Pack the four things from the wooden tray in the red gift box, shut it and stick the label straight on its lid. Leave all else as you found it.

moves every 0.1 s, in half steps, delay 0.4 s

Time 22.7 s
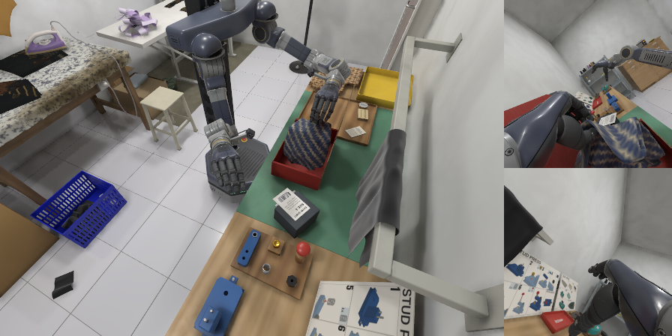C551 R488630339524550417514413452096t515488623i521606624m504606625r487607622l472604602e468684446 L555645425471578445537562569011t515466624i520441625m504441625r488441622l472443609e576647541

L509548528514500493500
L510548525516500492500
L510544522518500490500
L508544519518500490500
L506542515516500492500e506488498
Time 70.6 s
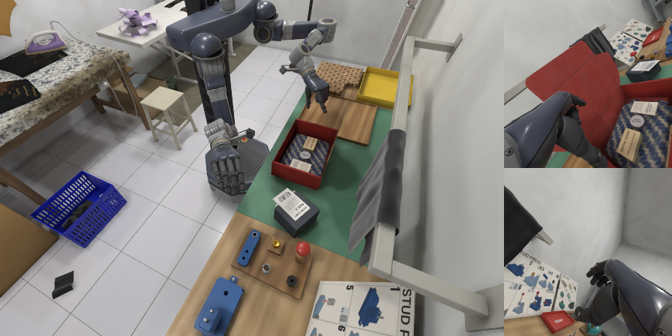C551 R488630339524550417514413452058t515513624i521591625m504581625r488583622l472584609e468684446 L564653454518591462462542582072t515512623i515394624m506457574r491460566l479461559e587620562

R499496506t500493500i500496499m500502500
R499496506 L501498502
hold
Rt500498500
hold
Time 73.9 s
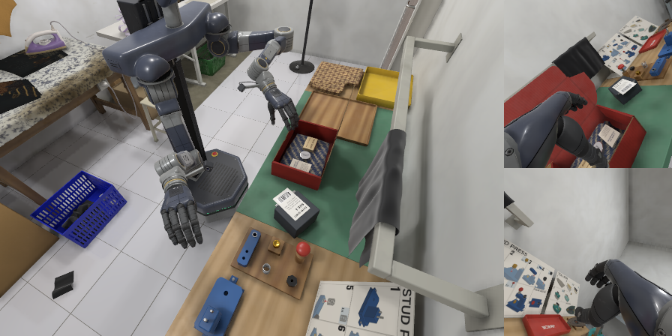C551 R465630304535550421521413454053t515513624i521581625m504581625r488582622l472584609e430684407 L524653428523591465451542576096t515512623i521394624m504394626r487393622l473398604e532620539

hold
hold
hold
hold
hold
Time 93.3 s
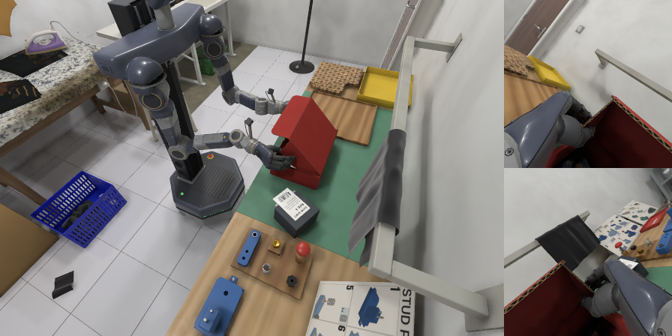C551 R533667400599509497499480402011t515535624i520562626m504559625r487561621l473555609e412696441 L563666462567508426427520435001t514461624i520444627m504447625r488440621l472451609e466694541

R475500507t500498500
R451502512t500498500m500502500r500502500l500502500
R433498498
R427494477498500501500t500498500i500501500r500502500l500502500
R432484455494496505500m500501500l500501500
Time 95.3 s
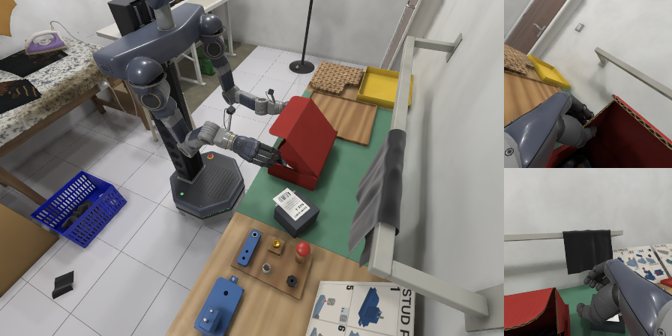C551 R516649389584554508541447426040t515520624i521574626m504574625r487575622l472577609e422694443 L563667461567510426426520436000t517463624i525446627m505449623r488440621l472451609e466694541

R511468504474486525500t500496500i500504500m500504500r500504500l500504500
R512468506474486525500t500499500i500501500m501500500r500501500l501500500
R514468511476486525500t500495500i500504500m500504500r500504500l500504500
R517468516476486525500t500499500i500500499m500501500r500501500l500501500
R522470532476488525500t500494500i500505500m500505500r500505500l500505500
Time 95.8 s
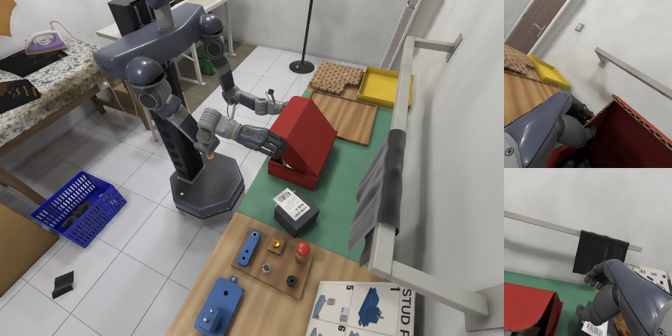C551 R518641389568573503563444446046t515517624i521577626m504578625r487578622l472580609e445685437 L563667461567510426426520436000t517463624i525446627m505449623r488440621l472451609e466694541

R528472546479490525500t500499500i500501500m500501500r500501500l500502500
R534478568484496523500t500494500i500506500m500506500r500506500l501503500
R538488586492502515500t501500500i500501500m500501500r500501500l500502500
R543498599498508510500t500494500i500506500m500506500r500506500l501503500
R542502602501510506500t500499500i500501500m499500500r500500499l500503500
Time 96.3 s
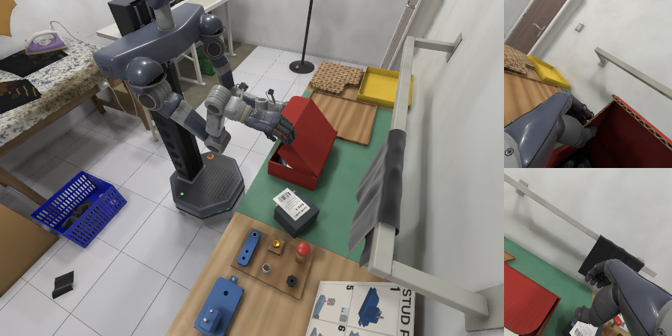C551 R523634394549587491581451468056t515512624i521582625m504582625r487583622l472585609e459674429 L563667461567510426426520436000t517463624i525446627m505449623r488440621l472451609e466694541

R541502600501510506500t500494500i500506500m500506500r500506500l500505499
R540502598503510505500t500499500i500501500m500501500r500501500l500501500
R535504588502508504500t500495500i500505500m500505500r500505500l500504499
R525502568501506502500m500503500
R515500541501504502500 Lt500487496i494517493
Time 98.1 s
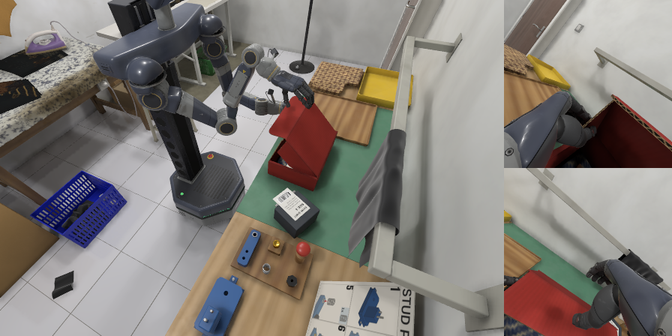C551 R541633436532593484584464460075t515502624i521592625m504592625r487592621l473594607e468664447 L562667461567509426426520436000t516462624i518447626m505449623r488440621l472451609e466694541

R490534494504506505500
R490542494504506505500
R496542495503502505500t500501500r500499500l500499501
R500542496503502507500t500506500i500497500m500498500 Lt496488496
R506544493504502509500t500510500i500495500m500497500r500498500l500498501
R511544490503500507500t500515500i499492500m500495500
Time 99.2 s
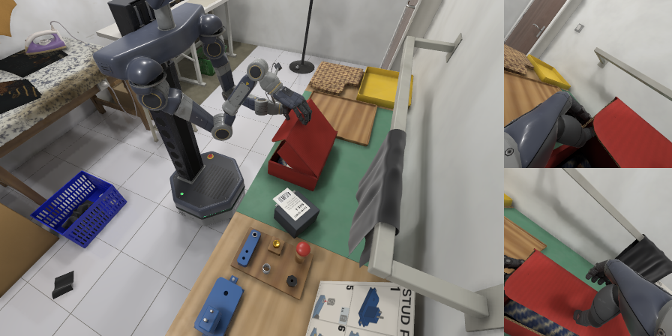C551 R541650434523596488586474455062t516510625i521585625m504588625r487590621l473592608e462670446 L562667461567509426426520436000t515463624i518447626m505449623r488440621l472451609e466694541

R502508499497498493500t500506500i500496500m500498500r500493500l500494500
R502508499497498493500t500510500i500495500
Rm500498500
hold
hold
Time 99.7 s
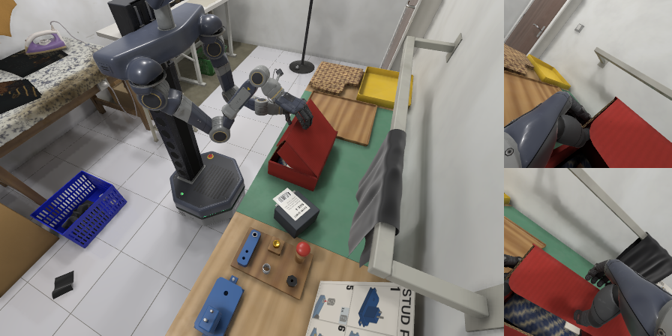C551 R543654433526596486585471456061t515508624i521583625m504585625r487583621l473586609e460673445 L562667461567509426426520436000t514463624i518447626m505449623r488440621l472451609e466694541

hold
Rt500505500 Lt498491497i501512496
Rt500503500i500499500m500501500 Lt499497499i501503499
Rt500502500 Lt500501500i500499500m500499500r500499500l500499500
Rt500501500i499500500 Lt500502500i499497500m500497500r500497500l500497500
Rt500501500 Lt500502499i499499499m500496500r500496500l500496500
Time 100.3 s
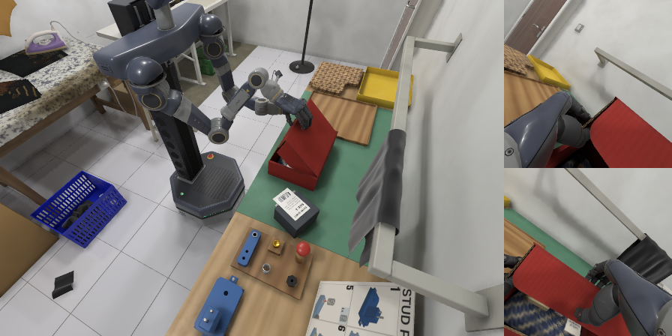C551 R544655433529595486584468457055t515512625i521581625m504583625r487579621l473581610e458675445 L562667461567509426426520436000t514463624i518447626m505449623r488440621l472451609e466694541

Rt500501500i500501500 Lt500503500i499493500m500495501r500495500l500495500
Rt500502500i500499500 Lt500509500i500483500m500489502r500491500l499484500
Rt501505500 Lt500508500i502483498r500495501l500487500
Rt501506500i500498500m500499500 Lt500503500i502489499m500493501r500499501
Li501499500m499497500r500503500l501495500
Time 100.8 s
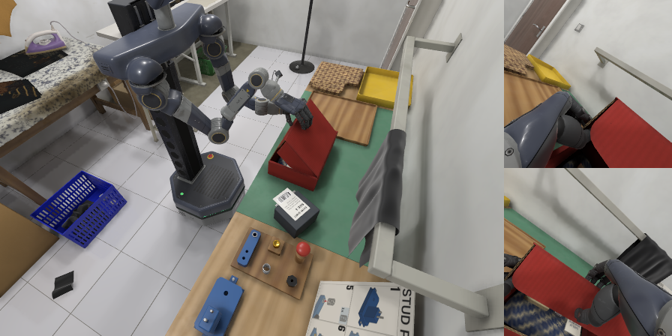C551 R544655433528595486584468457057t515511625i521581625m504584625r487579621l473581610e458675445 L563667462566510426426520436004t515466624i518448626m505447623r488438621l472449609e466694541

L495498503t501500500i502501500m499497500r500501500l500496500
Rt500504500 L476500516
Rt500503500i500499500m500501500 L459502530i501500500m500498500r500498500l500497500
R497500499t500502500 L460500552t500501500r500499500
Ri501500500 L474494567502502499500m500499500r500499500
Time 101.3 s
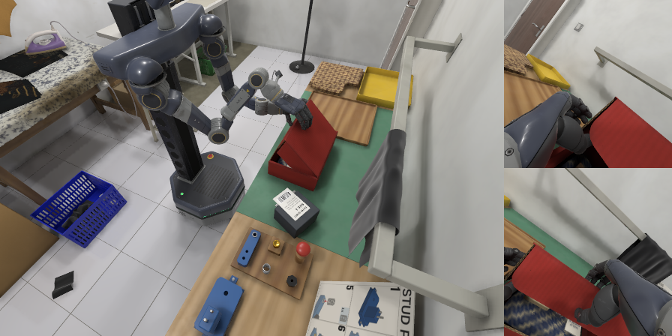C551 R544655433528595486584468457056t515511625i521581625m504583625r487579621l473581610e458675445 L562667461566510426425520437025t515473624i519431625m504435625r488433622l472434609e466694541

Rt500501500 L492490568504504498500
Rt500502500i500499500 L504490560505506496500
Rt500505500i499498500 L510490553508508494500t500501500i500499500m500499500l500499500
R496506502497502495500i499497500m500499500 L509490538511510495500
R493512503496502491500t500506500 L508492521513512494500
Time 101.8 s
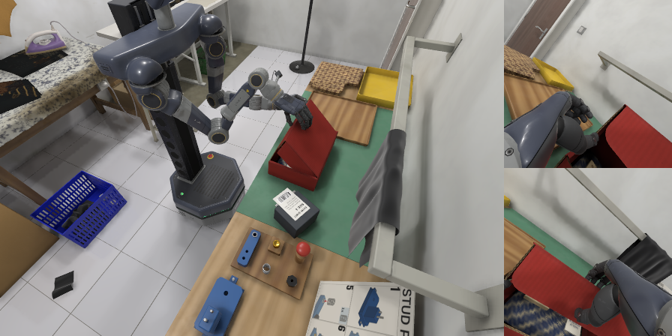C551 R543655433528595486584468457057t515511625i521581625m504584625r487579621l473581610e458675445 L555667472566510425425521437028t515475624i521432625m504433625r488432622l472430609e442695535

R491516504493500490500t500505500i500498500 L506494513513512494500
R491518504493500490500t500503500i500499500 L507496510513512494500r500499500
R488520503494500487500t500502500m500501500 L508496507512512492500
R486524504493500486500t500501500i500501500 L507496506514514491500
R487526506491500485500 L506496504514514493500
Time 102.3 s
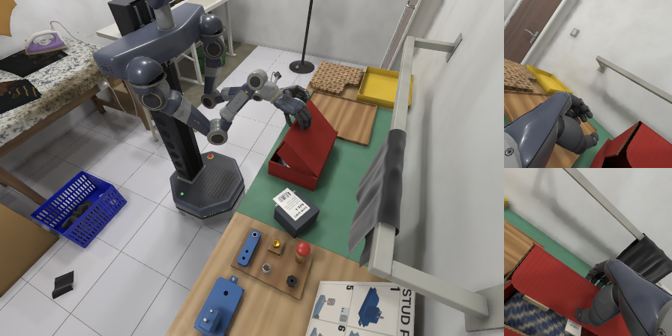C551 R543656433531594484583465456056t515511625i521581625m504583625r487579621l473581610e456677445 L557665484560514421421529446029t515475624i521432625m504431625r488431622l472429609e438695535

R486530507490500483500t500501500 L508494503518516491500i500499500m500499500l500499500
R483538506490500478500t500503500i500499500 L511494504522520490500
R483540506488500475500t500506500i500497500m500499500 L511490504523524487500t500501500i500499500r500499500
R486540507487500477500 L511490504524526486500e549502477
R486532507t500503500i500499500 L511492504524526486500i500499500m500499500r500499500l500499500e553500473
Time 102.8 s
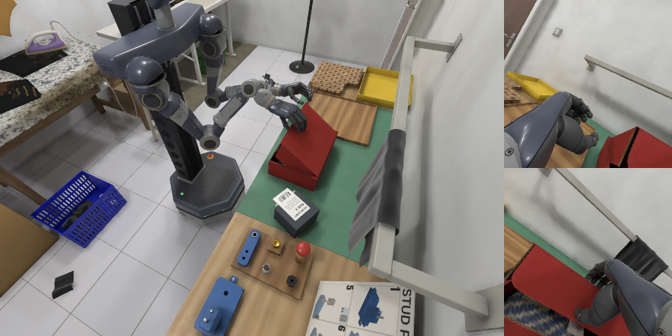C551 R541661434542588478578453459057t515511625i521582625m504584625r487579621l473581610e446685444 L559664486551520416417540460029t515475624i521432625m504431625r488431622l472429609e442695536

R486518507502500504500t500499500i500501500m500501500 L509492500524526486500t500501500r500499500
R486504507510500517500t500498500m500502500r500501500l500501500 L512492506524524486500t500501500i500499500m500499500r500499500l500499500
R486496507515500526500t500499500i499500500l500502500 L512492506525524488500
R486498507516500530500i500499500m500501500 L511492504525524488500t500501500i500499500m500499500r500499500l500499500
R487502506517500532500t500499500i500499500 L510492502525524488500
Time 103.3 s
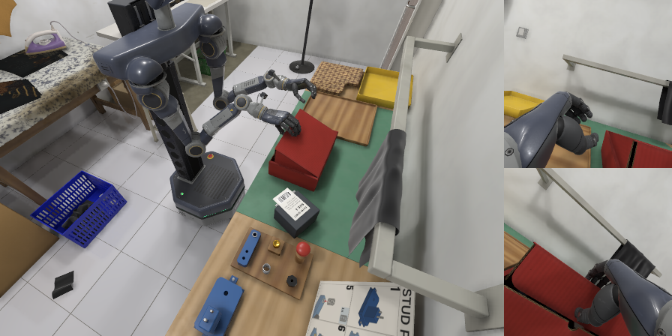C551 R537670436556577470569437464056t515512625i521582625m504583625r487580621l473581610e428693442 L561663486534534412417555489031t515476624i521430625m504430625r488430622l472428609e454696531

R491506504516500530500t500499500r500499500l500501500 L510492502525526488500t500501500i500499500m500499500r500499500l500499500
R493512503514500524500 L512490501524526486500t500501500
R493520503509500520500i500498500 L512490501523524487500t500501500i500499500m500499500r500499500l500499500
R493524503507500514500 L510492502524524489500t500501500
R494528501504500509500i500498500 L510492502525524488500t500501500i500499500m500499500r500499500l500499500
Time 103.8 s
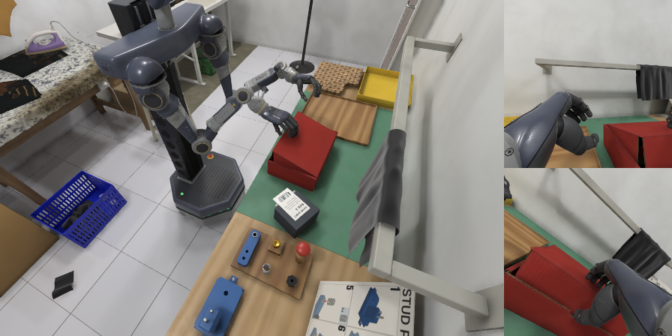C551 R533671438536591481581459457062t515509625i521586625m504587625r487582621l473582610e438689444 L564662487519551416425563521033t515477624i521429625m504429625r487428622l472427609e471693527

R494530501505500506500i500498500m500497500 L509490500524524486500
R496524500m500496500 L509490500524524486500t500501500i500499500m500499500r500499500l500499500
R497510499501500502500 L509492500525524488500
R497502499i500501500 L509492500525524488500t500502500i500499500r500499500l500499500
Rm501496500 L509490500524524486500
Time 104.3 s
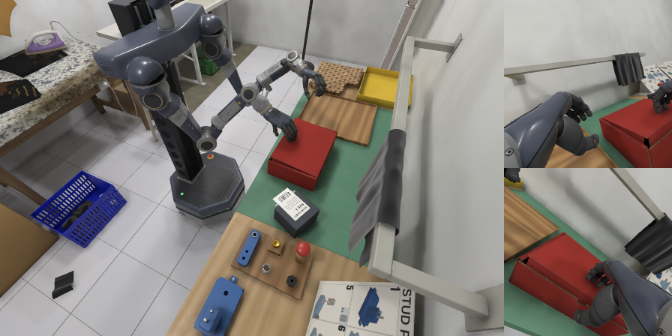C551 R532677439521597489586477455063t515509625i521585625m504589625r487581622l473583610e442687445 L568660488507568427442563552036t515478624i521428625m504428625r487427622l472425609e489686528

L509490500524524486500i500499500m500499500r500499500l500499500
L509492500525524488500
Rm500497499 L508492498524526489500i500499500m500499500r500499500l500498500
L506492499523526487500
L506492499523522487500t501501500m500499500
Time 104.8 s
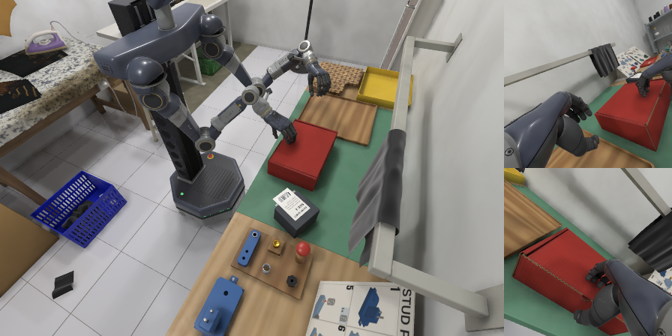C551 R531680439519598490587479455062t515509625i521584625m504587625r487581622l473583610e441687445 L570659489501582443464553577038t515480624i521426625m504427625r487426622l472424609e502676531

L506494499520518491500
L502496499514512493500t500501500
Rm500499501
Rm500500501 L497496499
hold
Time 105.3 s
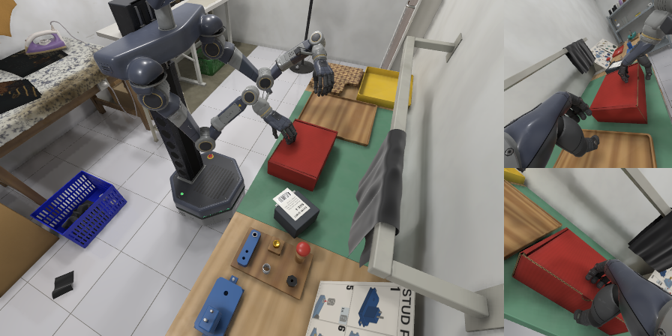C551 R531680439519598490587479455061t515509625i521585625m504585625r487581622l473583610e441687445 L573658490500593463490536593040t515481624i521425625m504425625r487425622l472422609e512664533

hold
Rm499501500
R497496499 L497498499500502500500
R496476500
R491454495499500498500r500502500l500502500
R480452472496500491500t500505500i500497500m501498500
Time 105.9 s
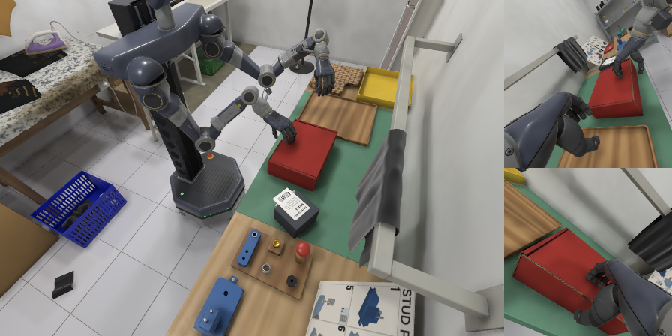C551 R531680439519598490587479455061t515509625i521585625m504585625r487581622l473583610e441687445 L574658491501595469495531595041t515481624i521425625m503425625r487425622l472422609e514661534

R470462446491500482500t500503500m501497500r500499500l500499500
R466480432487500477500i500498500m500499500
R463492427486500476500t500507499i500495500m500497500r500496500l500496500
R463498427488500475500t500504500m500495500
R465498426489500476500t500504500i500495500r500495500l500497500
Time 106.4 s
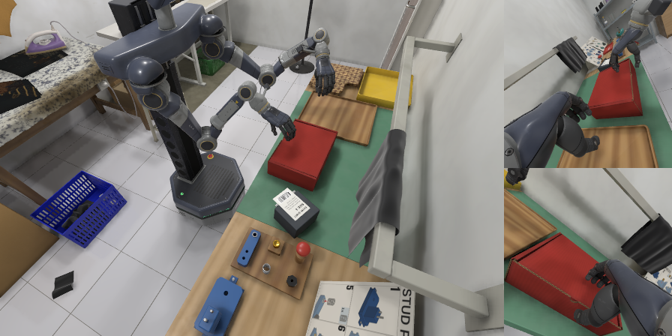C551 R529672435523597488585474455058t515511625i521583625m504585625r487583622l472585610e443686444 L574658491501595469496531595041t515481624i521425625m503425625r487425622l472422609e515661534

R465498426487502477500t500502500i500496500m500495500l500497500
R466498428486502476500i500499500m500499500r500495500l500495500
R468502427485504474500t500507499i500497500m500498500
R470506423485506474500t500504500i500495500m500495500r500496500l500497500
R478514424484512476500t500504500r500497500l500497500
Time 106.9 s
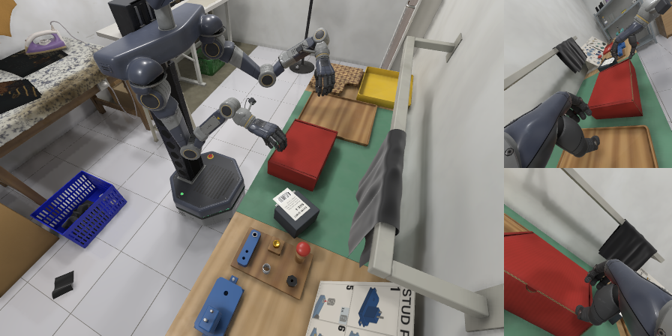C551 R521669415544587477577450460047t515516624i521577625m504579625r487577622l472580610e425694439 L574657490501595469496531595041t515481624i521425625m503425625r487425622l472422609e515661534

R486524427483520477500t500503500i500495500m500495500r500496500l500496500
R495530438483524479500t500499500i500499500m500499500
R503534450486524480500t500504500i500497500m500499500r500498500l500497500
R508534456487526482500t499500500i501500500m500499500r500499500
R512534459487526486500t500505499i500497499r500499500
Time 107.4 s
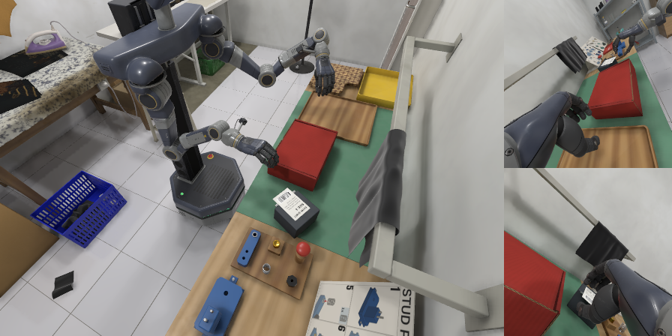C551 R514671393560571462560429463035t515522624i521571625m504573625r487571622l472574610e405696440 L574657490501595469496531595041t515481624i521425625m503425625r487425622l472422609e515661534

R511528466490524487500t500502500i500498500m500496500r500499500
R509522472490520489500t500503500i500498500m500499500
R505512482494512492500t500498501i500501501m500499500
Rt500502500i500499500m500499500
R497498499499502498500t500499500i500501500m500499500
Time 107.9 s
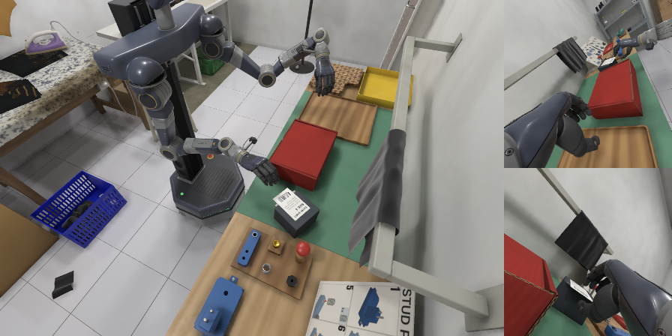C551 R516680379558555440539417461029t515525624i521568625m504571625r487569622l472571610e402696440 L574657490501595469496531595041t515481624i521425625m503425625r487425622l472422609e515661534

Rt500501500i500499500m500498500
hold
hold
R505498491
R513498481i500501500
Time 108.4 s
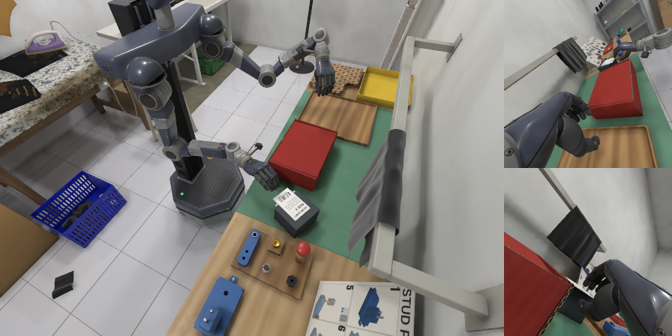C551 R517682376555550433532413462027t515526624i521567625m504569625r487568621l472570610e405696440 L574657490501595469496531595041t515481624i521425625m503425625r487425622l472422609e515661534

R517500474
R517500474
R517500474
R518498478
R512498483
hold
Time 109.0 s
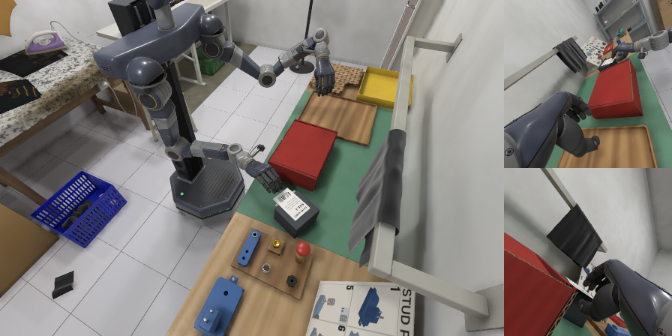C551 R520682373555550433532413462026t515527624i521567626m504567625r487568621l472570610e409696439 L574658490501595469496531595041t515481624i521425625m503425625r487425622l472422609e515661534

hold
Rt500501500i500498500m500498500r500499500l500498500
Rt500505500i500494500m500495500r500495500l500495500
Rm500495500l500495500
Rt500504500i500494500m500495500r500495500l500494500
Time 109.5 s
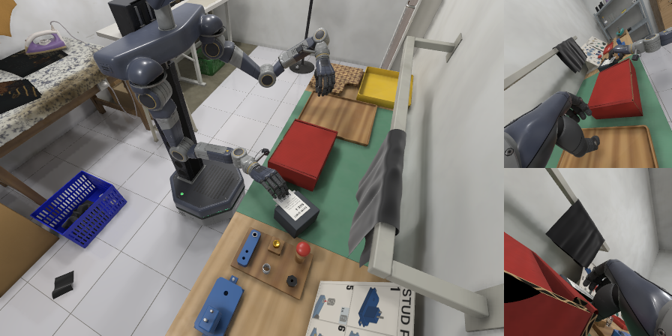C551 R524683368555550433532413461026t515527624i521568626m504567625r487568621l472570610e414695438 L574658490501595469496531595041t515481624i521425625m503425625r487425622l472422609e515661534

Rt500504500i500494500m500495500r500495500l500494500
Rt500504500i500494500m500495500r500495500l500494500
Rt500504500i500494500m500495500r500495500l501494500
Rt500504500i500494500m500495500r500495500l501494500
Rt500504500i500494500m500495500r500495500l500494500
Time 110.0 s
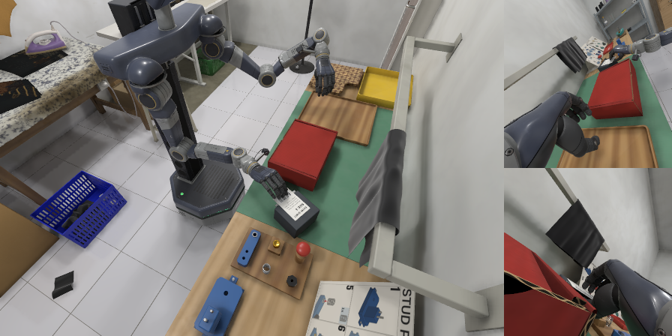C551 R524682368555550433532413461015t515532624i521561626m504561625r487562622l472564610e414695438 L574658490501595469496531595041t515481624i521425625m503425625r487425622l472422609e515661534

Rt500504500i500498499m500495500r500495500
Rt500502499i500496498m500499499r500492500l500494499
Rt500507498i499494498m500499499
Rt501512495i499492497m500498498
Rt501515494i499491497m500497498r501497498
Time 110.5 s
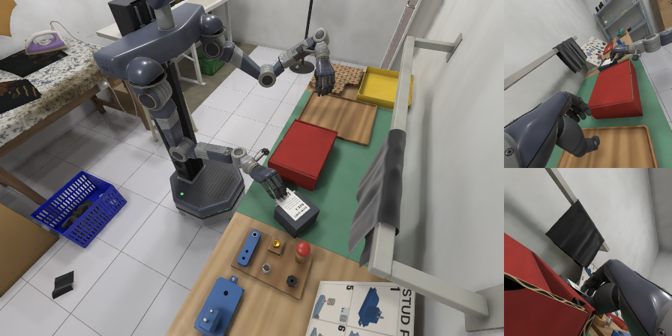C551 R524682368555550433532413462003t515536625i521553626m504554626r487554622l472554610e414695438 L574657490501595469496531595041t515481624i521425625m503425625r487425622l472422609e515661534

Rm500496499r501496498
Rt501513496m500497499
Ri499491497
hold
hold
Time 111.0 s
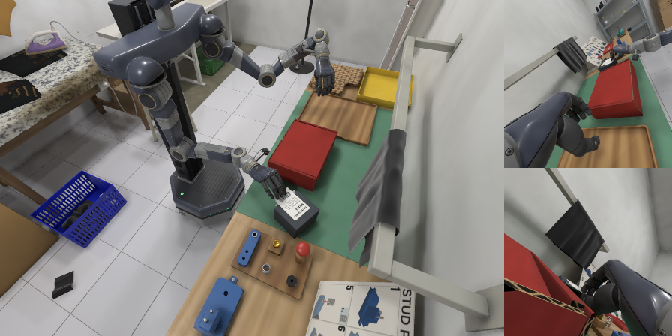C551 R524682368555550433532413462000t515539624i521552626m504553625r487550622l472549609e414695438 L574657491501595469496531595041t515481624i521425625m503425625r487425622l472422609e515661534

R495488503 L495506476506502499500i500499500r500499500
R493470508 L492512451513506498500t500501500m501499500l501499500
R488454512i500490496m500496498r501495498 L487516426519510498500i500499500
R484440514 L486518414522514499500t500502500i500499500m500498500r500499500l500499500
R489424510 L486520405523514498500i500499500m500499500r500499500l500499500
R497414512500498500500 L485524403525514497500i500498500m500499500r500498500
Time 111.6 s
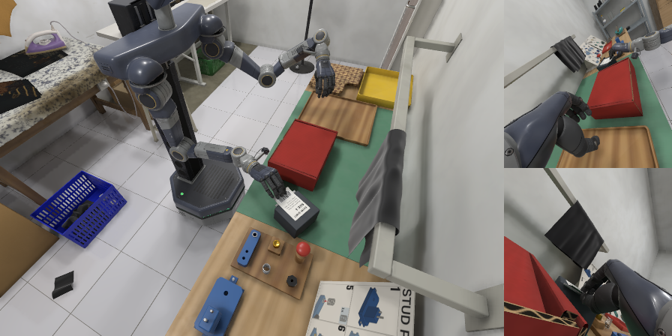C551 R524680368555550433532413462000t515540624i520552626m504552625r487550622l472549609e414695438 L574659487501596472497528596042t515481624i521425625m504425625r487424622l472422609e515661533

R513428538500492500500 L486524405525514497500i500499500l500499500
R527452567500488500500 L487522411522514496500t500501500i500499500m500499500l500499500
R537474587500484500500 L488516428518510496500
R543488595499482498500 L489512450513506498500
R544496599499482498500 L494506474506504499500
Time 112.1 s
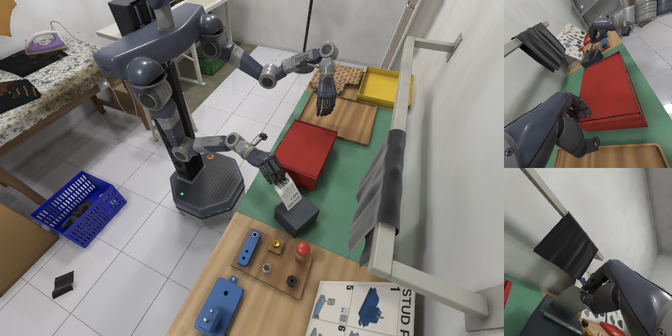C551 R522662372556550434532413462000t515540624i522550626m503552625r488546621l472549609e417695438 L570665463500600494510506599045t515483624i521423625m504423625r487423622l473421609e517655521

R545500600500480500500e517496512 L497500493
R545498600500480500500
R544498599500480500500
R543498595500482500500
R541498591500482500500
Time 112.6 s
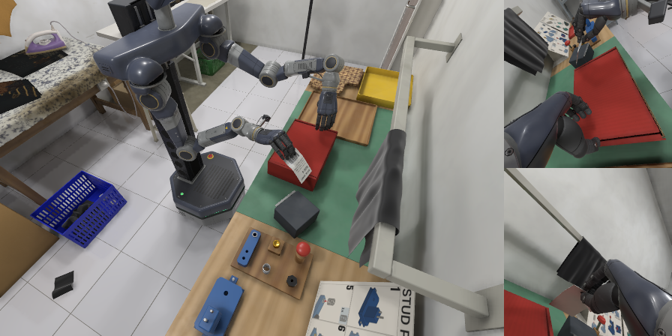C551 R534657397566550444538413468000t515540624i522550626m503552625r488546621l472549609e421694438 L569669449501600507518492598046t515484624i521423625m504422626r487422622l472420609e518645509

R534498577500484500500
R525498557500488500500
R513498532
hold
hold
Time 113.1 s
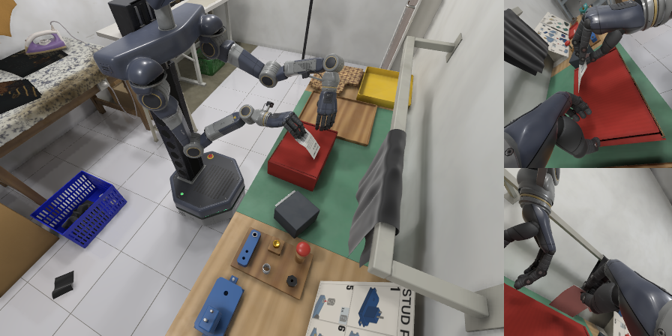C551 R546657423575550456543413475000t515540624i522550626m503552625r488546621l472549609e427693441 L569669449501600507518493598046t515484624i521423625m504422626r487422622l472420609e518646509

hold
R498512501500502500500
R497524504500506500500
R496528506500508500500
R494526505501506502500
R489526505503504505500
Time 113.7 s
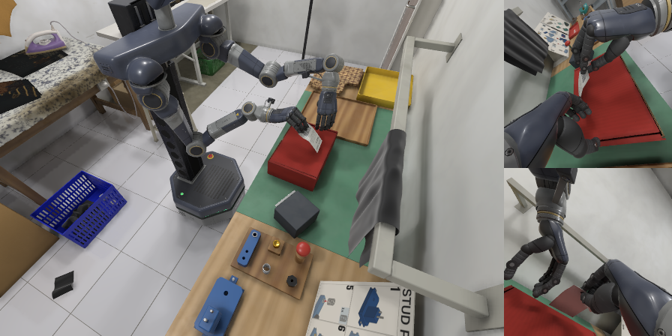C551 R549657429576550459544413476000t515540624i522550626m503552625r488546621l472549609e430692442 L569669449501600507518493598046t515484624i521423625m504422626r487422622l472420609e518646509

R486524507503502507500
R486522509506500508500
R486522509508500512500 L496500495
R486524507509500515500 L488502479
R487524506510500517500m501495498 L476504458
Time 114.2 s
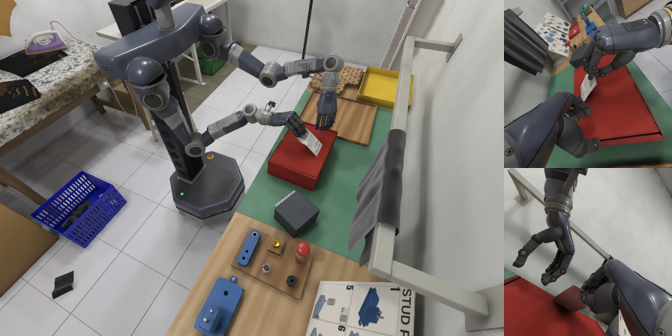C551 R548664430573552456545415473000t515540624i522550626m503552625r488546621l472549609e428693442 L569669449501600507518493598046t515484624i521423625m504422626r487422622l472420609e518646509

R489522505510500517500 L465506439
R491518504510500517500 L457510427
R495512503508500512500 L462522438
L472532456
L485532478
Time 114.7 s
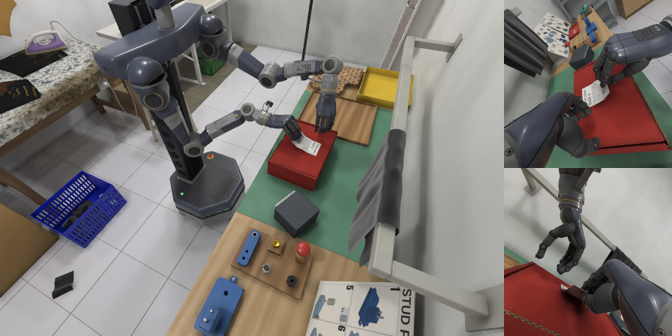C551 R544672433566564460554423467000t515540624i522550626m504552625r488546621l472549609e426693443 L566669445501600507518493598047t515484624i521423625m504422626r487422622l472420609e517646507

L495526494
L498514501
Rm500497499r501497498
hold
Li500498500
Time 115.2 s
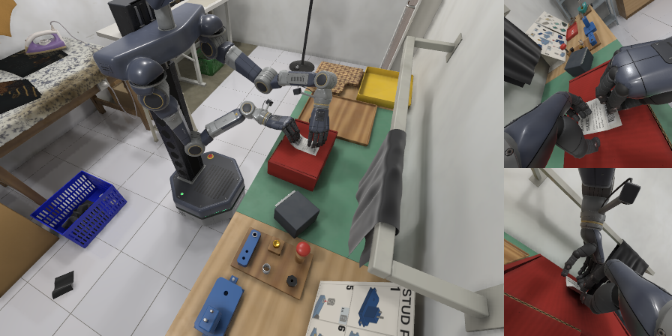C551 R543674433560571463561429463000t516539624i522551626m504551625r487547621l472549609e428693444 L559676431501600507518493598047t515484624i521423625m504422626r487422622l472420609e513648500

Rt501510497i499494498m500497499r500498499 Li500497501
Rt500503499i500498499m500499499r500499500
Rt500499500i500501500m500501500r500501500l500501500 L497508504
Rt500498500i500503500m500502500r500502500l500503500 Li500496500
Rt500497499i500505500m500504500r500504500l500504500
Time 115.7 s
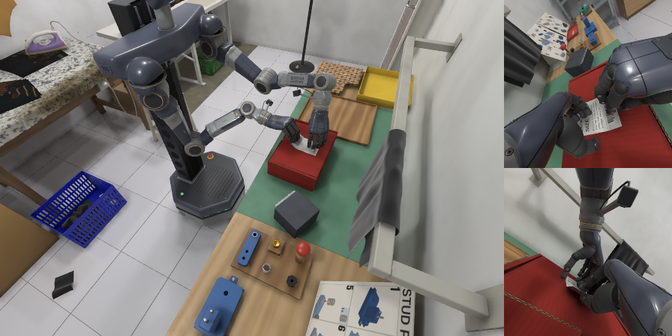C551 R543675433560571463561429463000t516539624i522550626m504551625r488547621l472549609e428693443 L559677430501600506518494598046t515484624i521424625m504422625r487422622l472420609e512649500

Rt500496500i500505500m500505500r500505500l500505500
Rt500492500i500509500m500508500r501508500l500509500 Li500496501
Rt500492500m500507500r501507499 Li500495501
Rt500493500i499505500r500508500l500508500
Rt500495500r499506501l500505500
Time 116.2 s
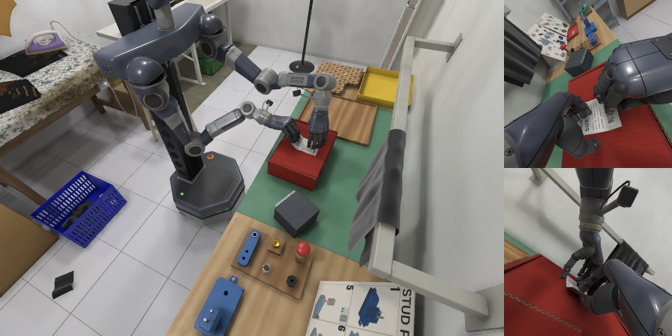C551 R543675433560571463561429463002t515537624i522553625m504553625r487550621l472552609e428693443 L559677430501600506518494598046t515484624i521424625m504422625r487422622l472420609e512649501

R493496503
R484494508
R472492515r500501500
R466492518t500503500
R466490516t500505500
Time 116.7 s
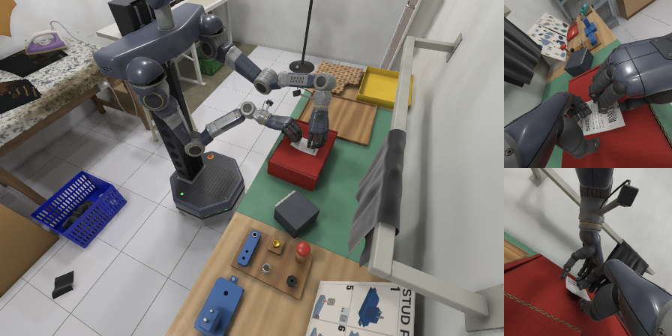C551 R543675433560571463560429463019t515528624i521562625m504562625r488561621l472563609e428693443 L559677430501600506518494598046t515484624i521423625m504422625r487422622l472420609e512649501

R464484517502500504500
R468476517504498509500 L500504504t500501500r500499500l500499500
R480468509510496517500 L502492519500498500500m500499500
R492464502513494523500 L506480537496496500500t500503500i500495500m500497500r500497500l500497500
R498468501512494521500 L507482567485490501500i500498500
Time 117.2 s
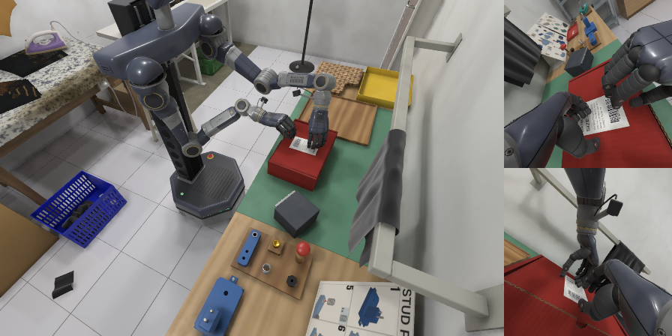C551 R537673437561571463560429463019t515529624i521562625m504562625r487563622l472564609e424694443 L559677430501600506518494598047t515484624i521421626m504422625r487422622l472420609e512649501

R499474503510494517500 L505496595477482502500t500505500i500498499m500496500r500496500l500496500
R497484504505496511500 L507504609475480503500r500497500l500497500e479580581
L507506608475480503500t500504500i500498500m500497500r500496500l500497500
L505512586479484503500i500499500
L501518559486490502500
